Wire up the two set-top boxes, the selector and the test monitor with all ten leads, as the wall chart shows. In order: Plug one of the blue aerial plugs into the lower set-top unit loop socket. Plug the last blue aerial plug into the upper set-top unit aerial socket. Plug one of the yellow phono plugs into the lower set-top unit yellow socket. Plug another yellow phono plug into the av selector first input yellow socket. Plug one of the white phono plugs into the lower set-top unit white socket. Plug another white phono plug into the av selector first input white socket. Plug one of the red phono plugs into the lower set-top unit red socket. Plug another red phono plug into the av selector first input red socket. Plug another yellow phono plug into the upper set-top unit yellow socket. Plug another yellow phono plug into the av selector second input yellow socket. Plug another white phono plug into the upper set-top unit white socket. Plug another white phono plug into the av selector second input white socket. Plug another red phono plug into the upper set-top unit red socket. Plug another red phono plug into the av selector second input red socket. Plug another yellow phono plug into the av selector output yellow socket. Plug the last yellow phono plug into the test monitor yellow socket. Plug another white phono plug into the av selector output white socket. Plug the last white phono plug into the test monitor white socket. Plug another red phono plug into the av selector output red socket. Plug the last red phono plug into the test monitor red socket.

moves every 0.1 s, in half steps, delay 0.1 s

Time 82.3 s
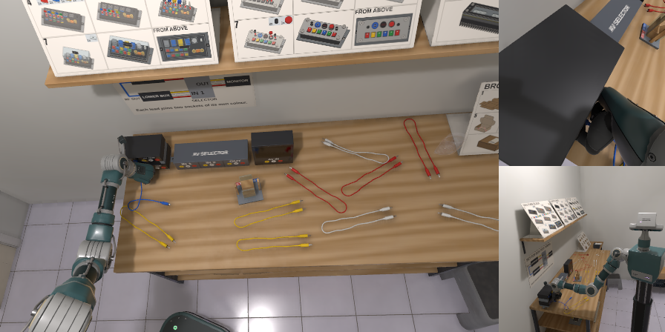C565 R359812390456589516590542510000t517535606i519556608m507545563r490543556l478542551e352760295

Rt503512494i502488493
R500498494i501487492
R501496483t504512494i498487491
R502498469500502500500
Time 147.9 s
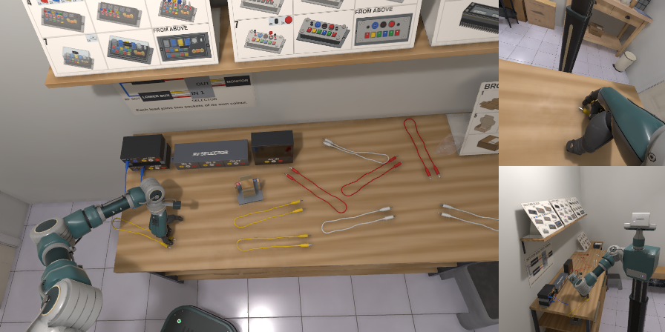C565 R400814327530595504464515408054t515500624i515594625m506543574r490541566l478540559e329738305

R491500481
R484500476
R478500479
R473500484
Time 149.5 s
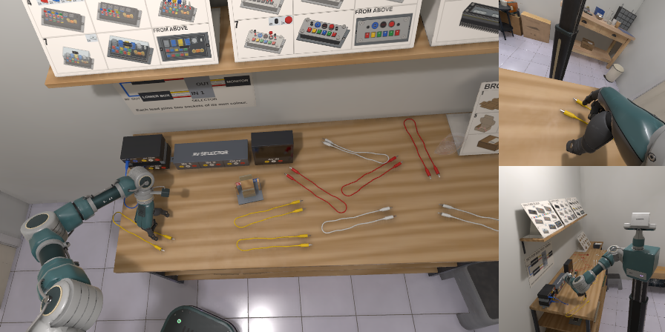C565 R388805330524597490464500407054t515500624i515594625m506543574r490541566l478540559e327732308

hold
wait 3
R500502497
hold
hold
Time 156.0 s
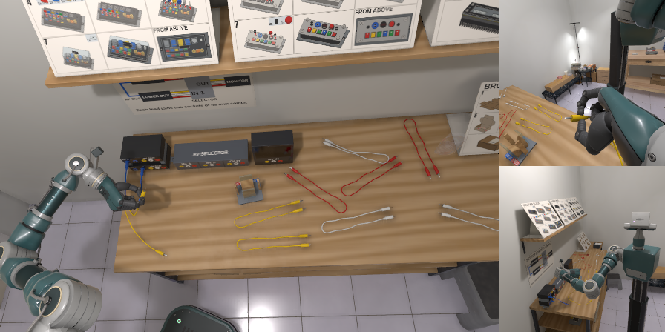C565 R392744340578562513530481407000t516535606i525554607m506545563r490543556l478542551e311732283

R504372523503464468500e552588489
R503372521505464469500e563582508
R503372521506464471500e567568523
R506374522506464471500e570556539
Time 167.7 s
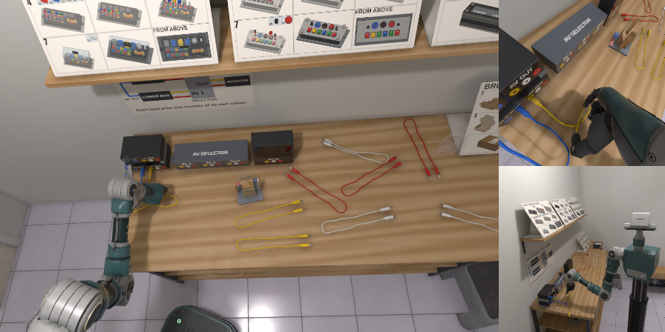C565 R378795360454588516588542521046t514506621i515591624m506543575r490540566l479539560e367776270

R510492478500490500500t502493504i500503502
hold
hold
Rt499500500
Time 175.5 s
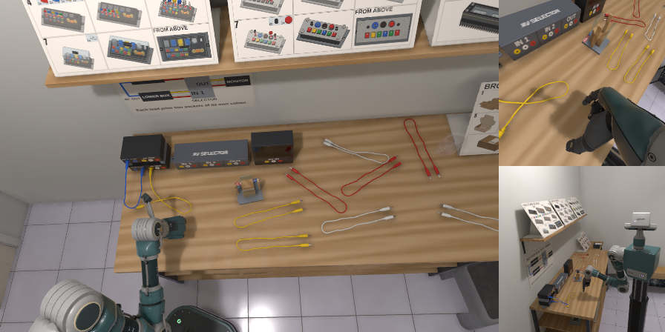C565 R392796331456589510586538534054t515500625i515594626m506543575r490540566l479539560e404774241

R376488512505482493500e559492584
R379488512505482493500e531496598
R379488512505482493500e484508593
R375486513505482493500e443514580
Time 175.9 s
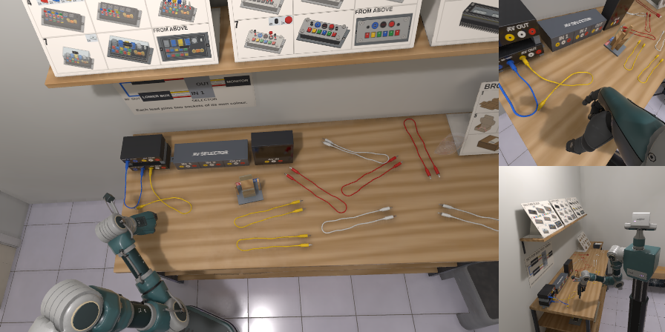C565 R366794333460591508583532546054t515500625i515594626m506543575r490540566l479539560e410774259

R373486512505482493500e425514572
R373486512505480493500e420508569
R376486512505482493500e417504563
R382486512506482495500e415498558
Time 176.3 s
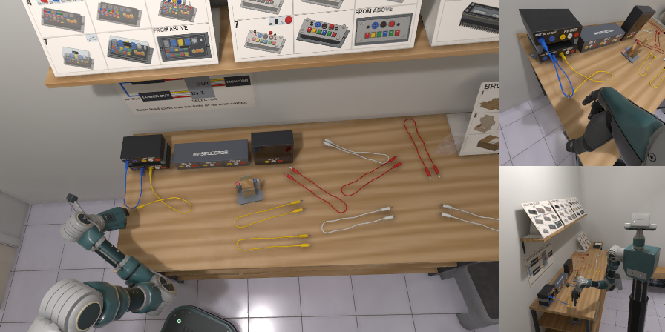C565 R340791336464593506578526557054t515500625i515594626m506543575r490540566l479539560e393776274

R393486510504484496500e422494545
R412488507503486497500e434492535
R436490504504490499500e453492523
R459494502503494500500e470494514
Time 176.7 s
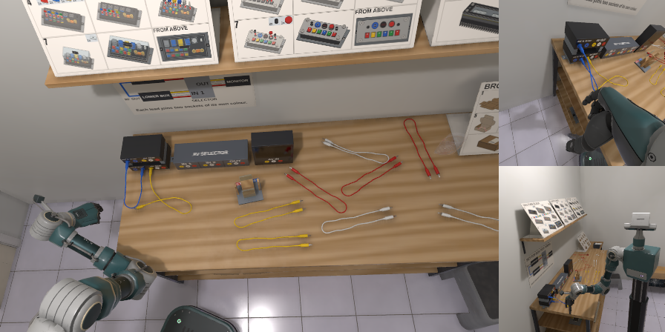C565 R318789339467594504572522566054t515500625i515594626m506543575r490540566l479539560e379775282

R480496499
R493498498500498500500
hold
hold
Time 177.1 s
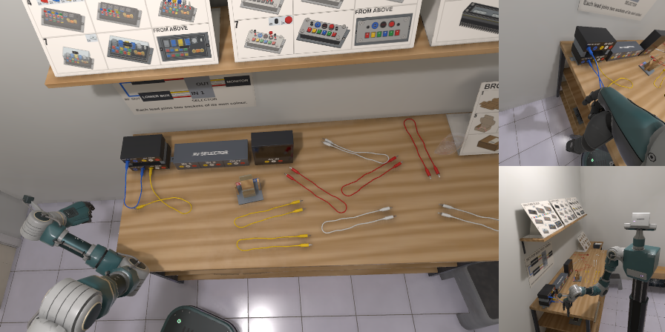C565 R314789339468595504571521568054t515500625i515594626m506543575r490540566l479539560e377774283

hold
hold
R504498496
hold
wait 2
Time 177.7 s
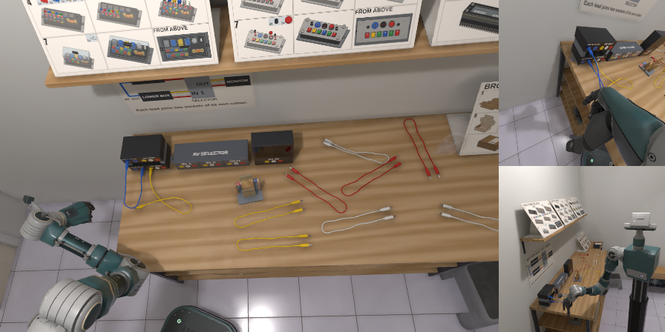C565 R315789339468594504571521568054t515500625i515594626m506543575r490540566l479539560e377774282

B500500499
B499500492
B497499478
B494498462
B492497448
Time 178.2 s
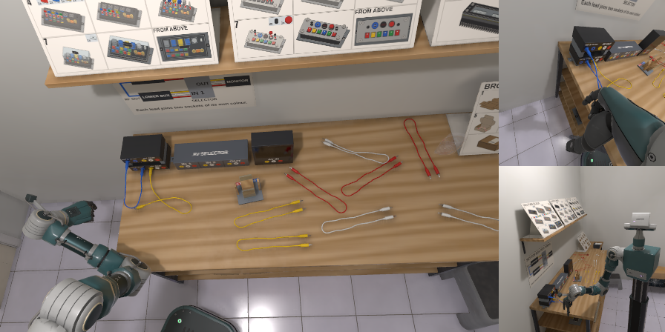C565 R320789341468595506573521565054t515500625i515594626m506543575r490540566l479539560e382774282

B490496437
B489496430
B489496427
B489497428
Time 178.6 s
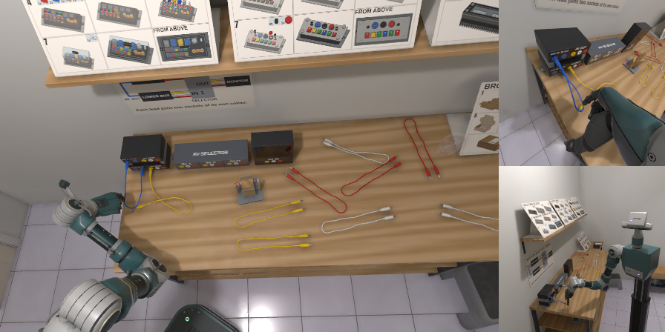C565 R350789350469594512584521550054t515500625i515594626m506543575r490540566l479539560e401774281

B490497432
B491497440
B493497451
B495498466
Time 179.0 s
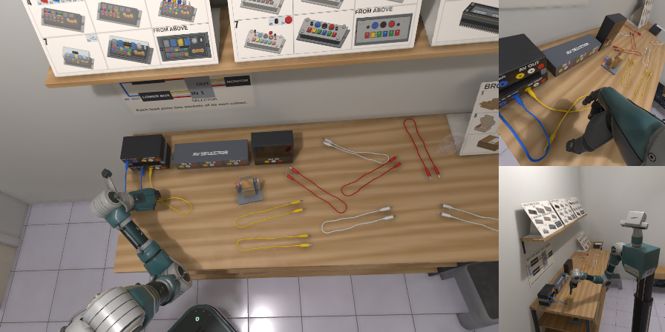C565 R382789353472594517592521533054t515500625i515594626m506543575r490540566l479539560e417774276

B498499482
hold
hold
hold
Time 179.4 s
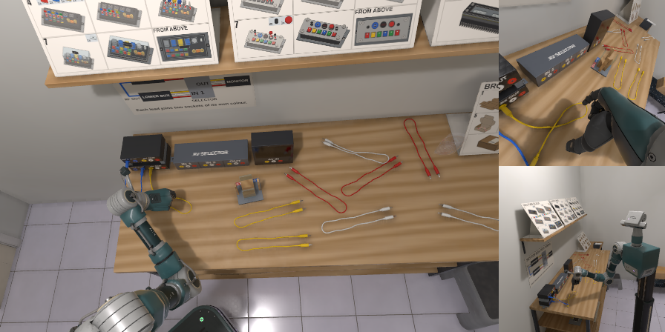C565 R389789353473594519593521529054t515500625i515594626m506543575r490540566l479539560e419774275

hold
hold
hold
hold
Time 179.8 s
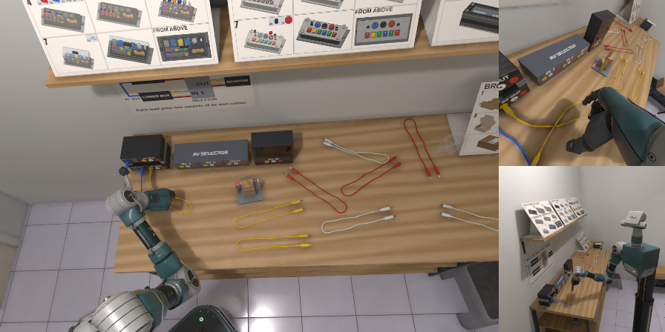C565 R389789353473594519593521529054t515500625i515594626m506543575r490540566l479539560e419774275

hold
R506518497
R509536498500502500500
R510538496
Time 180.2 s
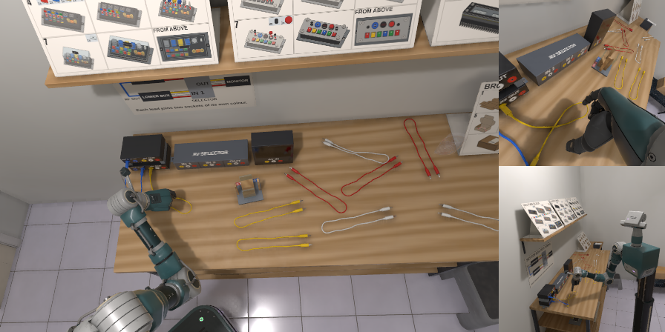C565 R390793353473595518594521528054t515500625i515594626m506543575r490540566l479539560e420775273

R509528498
R506516497
hold
hold
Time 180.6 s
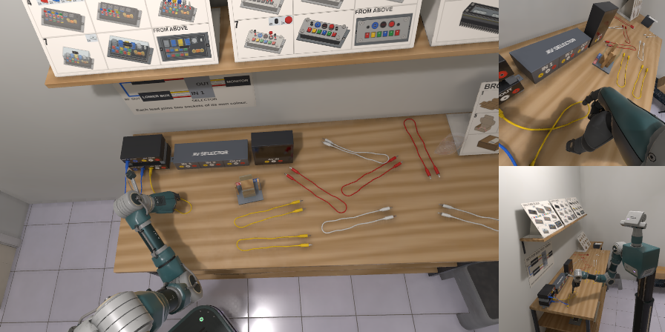C565 R391797353473595519594521528054t515500625i515594626m506543575r490540566l479539560e421775271

hold
hold
R499498499
hold
R499496499
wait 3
R500512497501502499500
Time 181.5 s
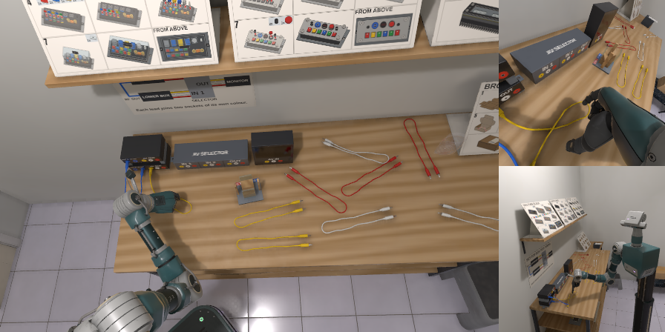C565 R391796354473595519594521528054t515500625i515594626m506543575r490540566l479539560e420775271

R500528497
R499542496
R500546494
R502540496e509502489
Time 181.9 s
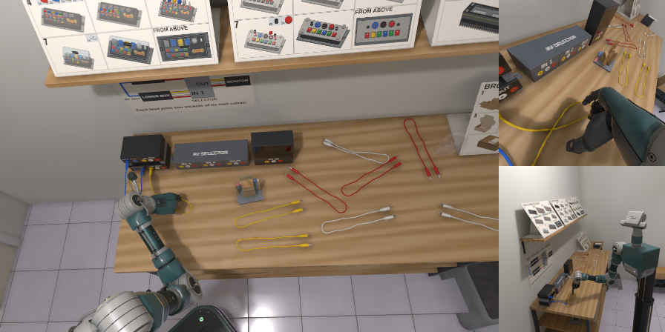C565 R391803354474595519594520527054t515500625i515594626m506543575r490540566l479539560e420776268

R500530497
R500518497
R499512496
hold
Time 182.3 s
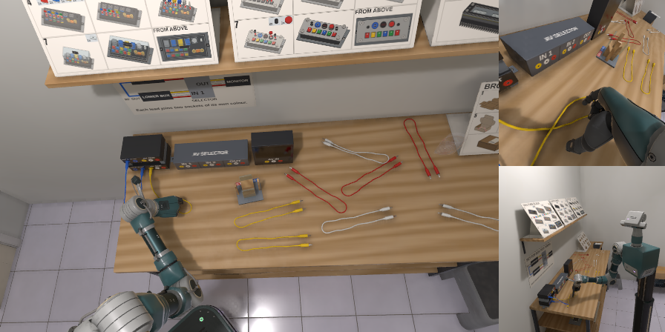C565 R391809353474595519594521527054t515500625i515594626m506543575r490540566l479539560e421776267

hold
hold
R501500499
R501504499501500501500
R501508499
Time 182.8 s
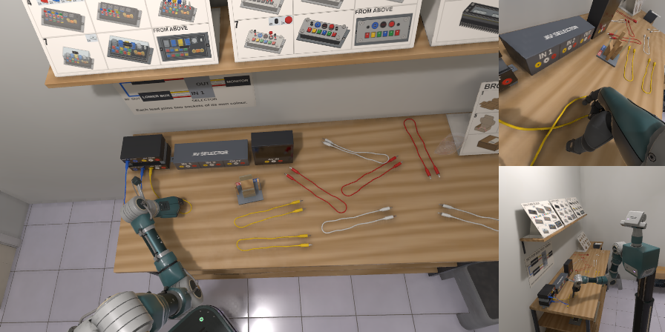C565 R391810354474595519594521527054t515500625i515594626m506543575r490540566l479539560e421776267

R500510497
R499508499
R499508499
R499508499
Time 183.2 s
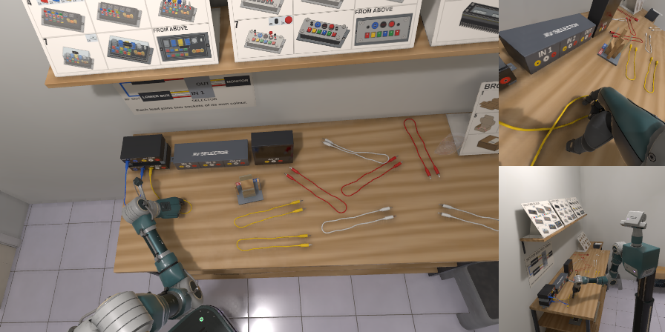C565 R391812354473594520594521527054t515500625i515594626m506543575r490540566l479539560e421776266

R500510497
R500510497
R500498497
hold
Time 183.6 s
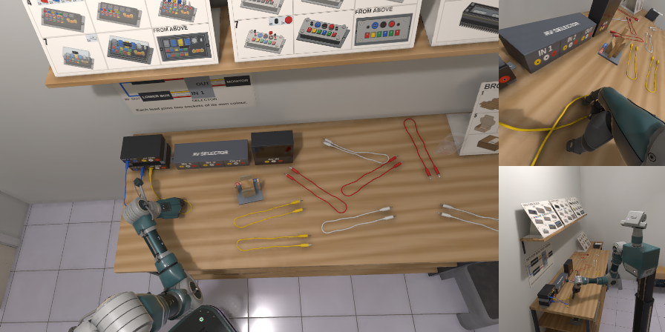C565 R391813354474594520594520527054t515500625i515594626m506543575r490540566l479539560e421776266

R499498499
hold
hold
hold
R500500494
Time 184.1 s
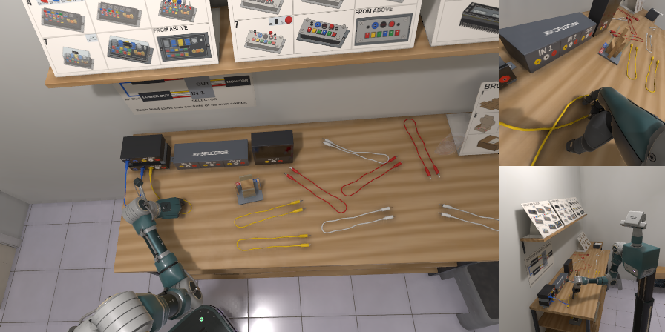C565 R391813354473594520594521527054t515500625i515594626m506543575r490540566l479539560e421776266

R504500486
R507500475
R510500464
R512502457
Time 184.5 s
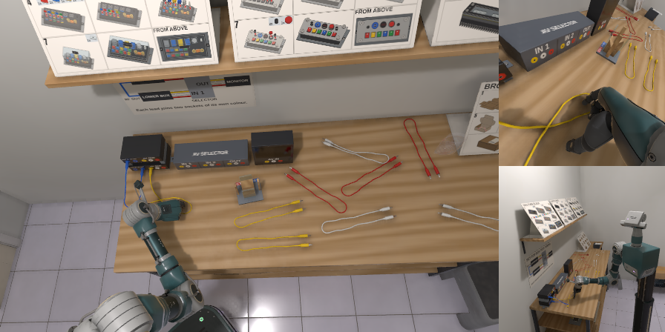C565 R392813350473594520594521527054t515500625i516594626m506543575r490540566l479539560e423777262

R514502453i499500499
R514502453
R514502453
R514500453i499501500
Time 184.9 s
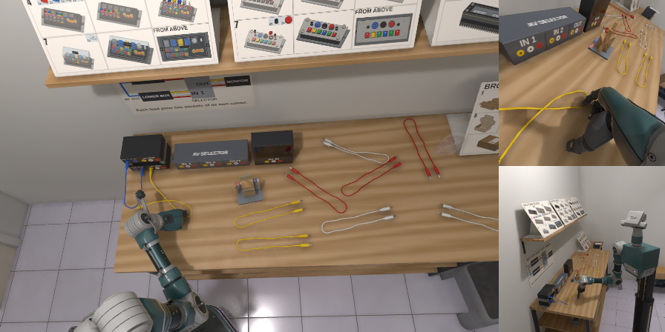C565 R395813340473594520594521527053t515500625i516593625m506543575r490540566l479539560e426777253

R515500451
R517502450497500500500
R517504447i496505499
R516504446
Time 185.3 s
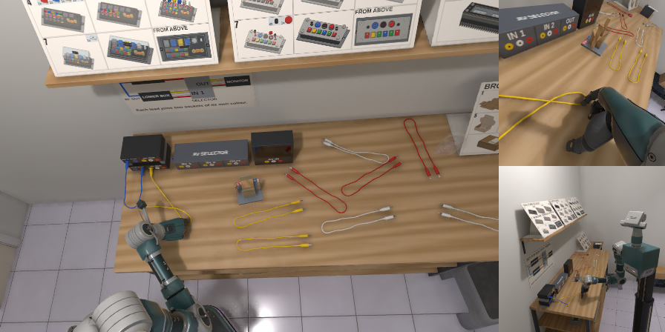C565 R397813332473594520593521529052t515500625i520589626m506543575r490540566l479539560e430777245

R519504443i493508499
R516500448i496504499
R512502454
R511502455i500499500
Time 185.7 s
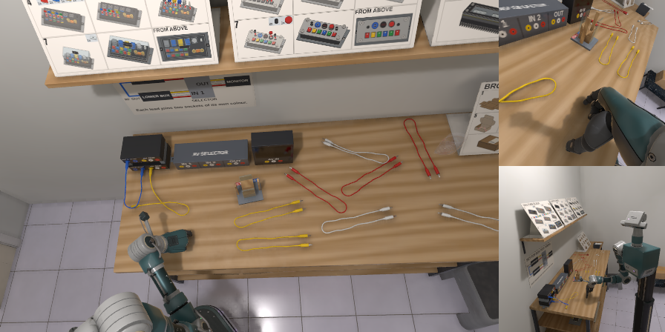C565 R401813321474594519594521527055t515500625i513597625m506543575r490540566l479539560e433775235

R510502454
R510502454
R508502458i500498500
R507502466i500498500
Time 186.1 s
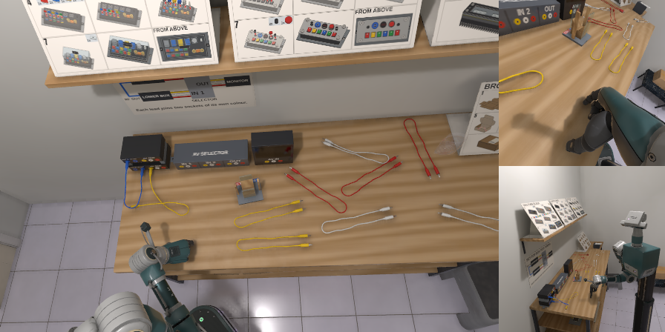C565 R404813312474595519594520527055t515500625i514596625m506543575r490540566l479539560e436772226

R506502476i501498500
R502502485
hold
hold
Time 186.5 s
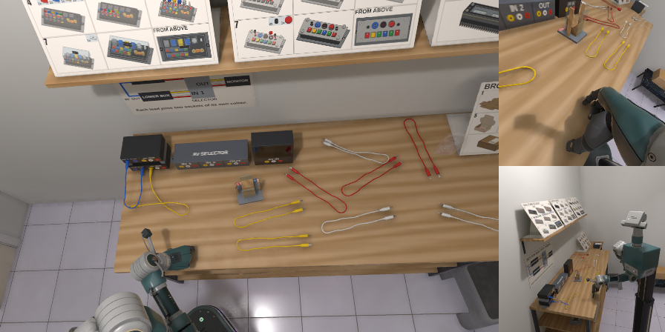C565 R405813309474594519594521527054t515500625i515594625m506543575r490540566l479539560e437770222

R499482499e516498512
R499464499e533498527
R500452500e538498536
R500448500e532498539
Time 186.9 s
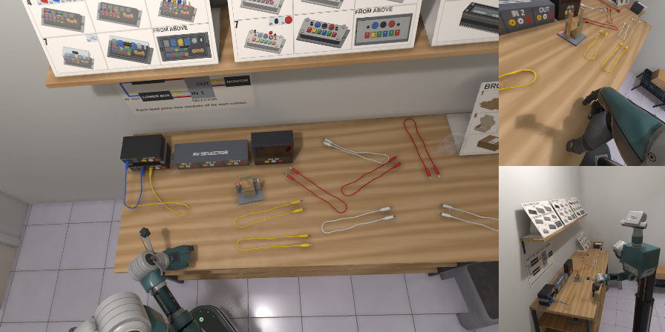C565 R405807308473594519594521527054t515500625i515594625m506543575r490540566l479539560e443770227

R497456500e520500531
R497470500
R497484500
hold
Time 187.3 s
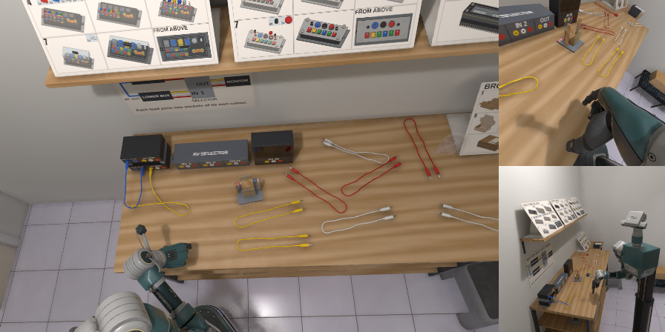C565 R404800309473594519594521527054t515500625i515594625m506543575r490540566l479539560e445770231

hold
hold
R499500499
hold
R497502500
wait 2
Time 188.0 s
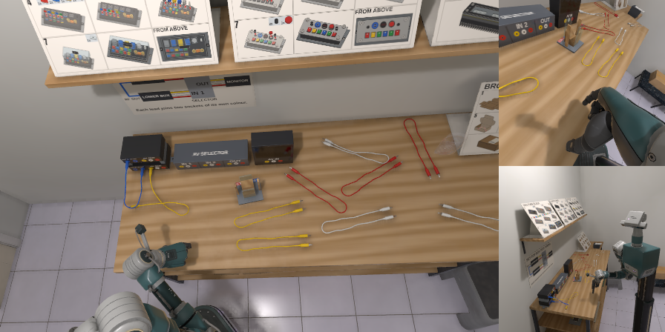C565 R404800309473594519594521527054t515500625i515594625m506543575r490540566l479539560e445770231

hold
R488502514501488499500t500504500i500493495e518498529
R476504533502474496500t500507496i500487486e524500554
R460508554503458495500t500510489i501487483e522502572
R448510568505448493500t500511483i501490488e515500580
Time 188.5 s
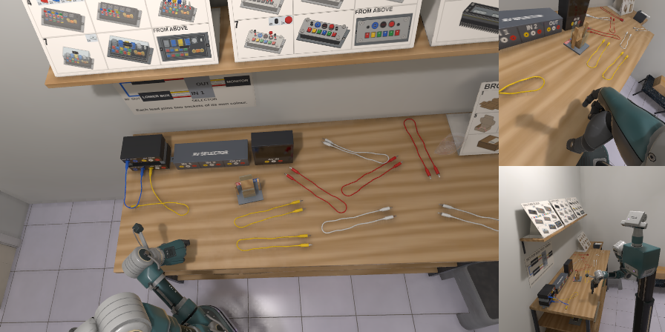C565 R401801313473595516590519539042t515506623i515582615m506543575r490540566l479539560e448770241

R444512572505442493500t501509486i502490496e515496586
R444512575505440493500t501511492i501490500e514490584
R444512575506440495500t501511497i500495500e512486583
R444510575507440496500t501511499i500495500e511482581
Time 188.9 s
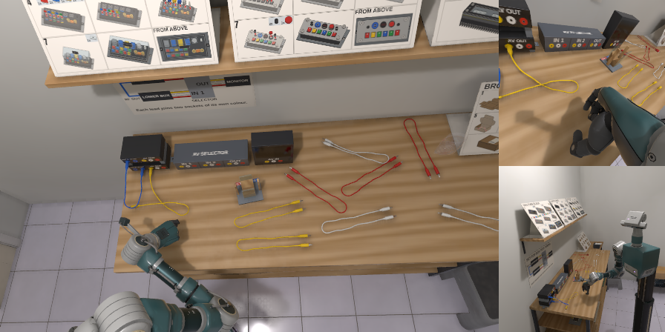C565 R389803329473596508567513573022t516519607i517569608m506543575r490540566l479539560e450769259

R442510573509440498500t500500499i501497499m500500499e510480580
R442510573509440498500t500504498i502491496m500500497r500500498l500501498e507476580
R442512573509442498500t500498500i500499500m499500500r500501500l500501500e503474578
R444510572508442500500t500502500m500500501r500500501
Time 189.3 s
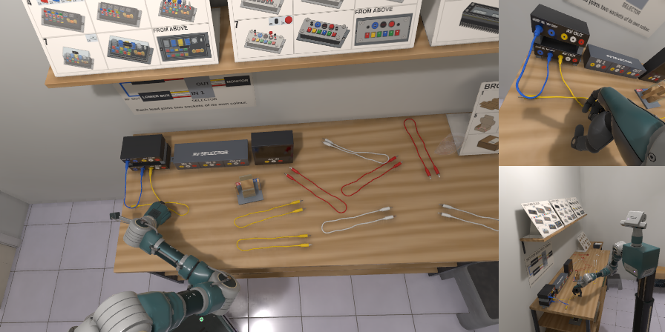C565 R377806345474597502530506595012t517526605i518563606m506543573r490540565l479539559e451764276

R450508564507448502500i499500501r500500501l500500501
R457506554507456502500t501508497i502492496m500500498r500500498l500500498
R468504539507468502500t500501500i500499500m500501500r500500499l500499500
R479502524504478502500t500500501i499504501m500500501
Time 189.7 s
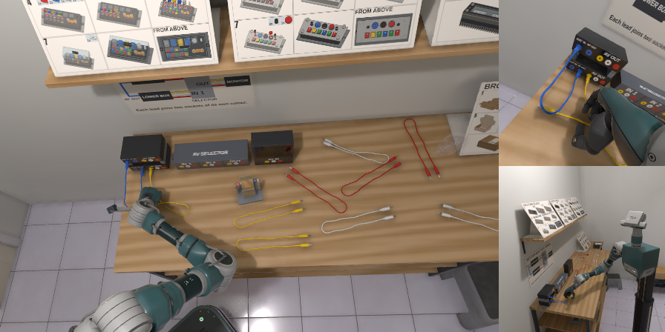C565 R367808358475597497495501600007t517530605i519560605m506543573r490540565l479540559e449760288

R490500509501488501500t500498502r500500501
R496500501
hold
hold
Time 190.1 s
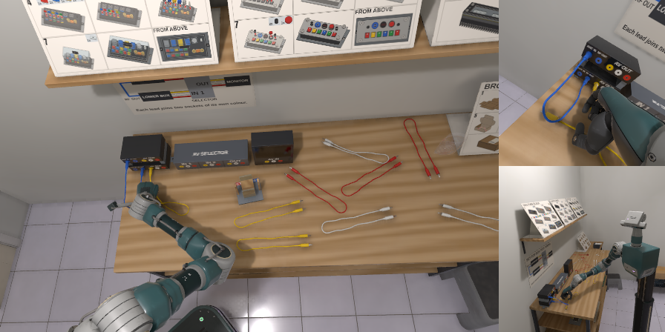C565 R365809360474597497488500599011t517528606i517566607m506543574r490540566l478539560e449759290

hold
hold
R500498494
hold
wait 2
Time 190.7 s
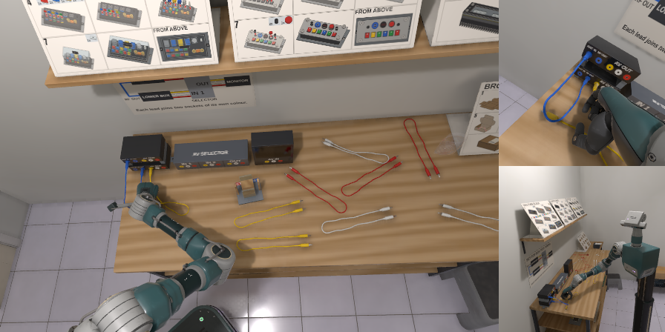C565 R365808360474597497488500599011t517528606i517566607m506543574r490540566l478539560e449759289

R499510496
R498524491
R496536487
R492538485501502499500
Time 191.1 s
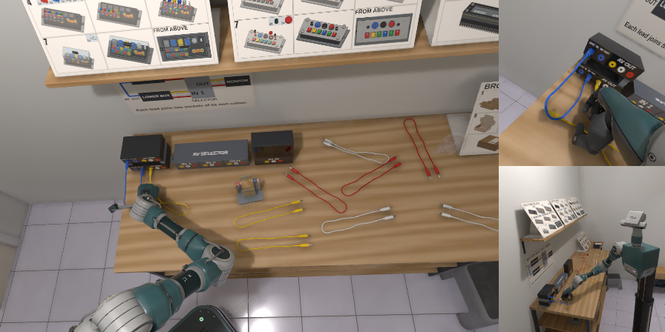C565 R364813359474597496488500599011t517528606i517566607m506543574r490540566l478539560e448761288

R482530486
R471518489
R466506493
R466500493e477506507
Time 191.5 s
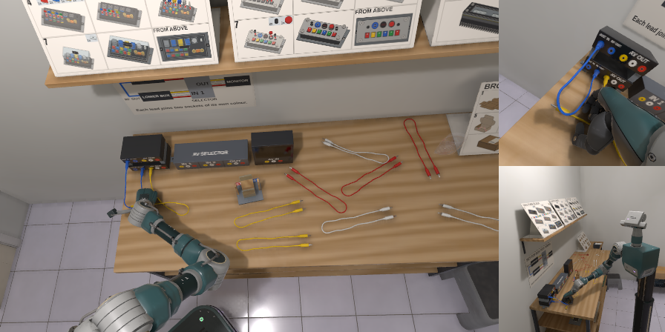C565 R359818357475597497489500599011t517528606i517566607m506543574r490540566l478539560e442764286

R469498493
R472498496501500501500
R479500495
R485498495
